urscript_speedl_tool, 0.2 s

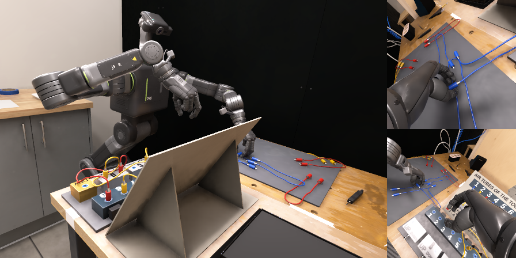R -8 203 781, 8 97 24, 95 0 -32, 27, tips 15 26 124, 24 68 126, 6 68 125, -10 40 66, -22 39 59. L 240 409 945, -13 99 -1, -71 -9 70, 21, tips 15 -29 125, 24 -65 126, 6 -65 126, -9 -39 64, -21 -39 59. Base. Camera 1292, 3 32 95, 100 -8 0

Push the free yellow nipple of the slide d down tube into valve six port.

speedl(in_tool([0.000, 0.000, 0.000, 0.00, 0.00, 0.00]), a=5) # right
rq_move(183) # right
set_thumb([0.000, 0.000, 0.000]) # right
set_index([0.000, 0.000, 0.000]) # right
set_middle([0.000, 0.000, 0.000]) # right
set_ring([0.000, 0.000, 0.000]) # right
set_little([0.000, 0.000, 0.000]) # right
speedl(in_tool([-0.005, 0.002, 0.006, 0.00, 0.00, 0.00]), a=5) # left
rq_move(209) # left
set_thumb([0.000, -0.015, 0.000]) # left
set_index([0.000, 0.021, 0.000]) # left
set_middle([0.000, 0.010, 0.000]) # left
set_ring([0.000, -0.005, 0.008]) # left
set_little([0.000, 0.000, 0.000]) # left
set_base([0.000, 0.000, 0.00])
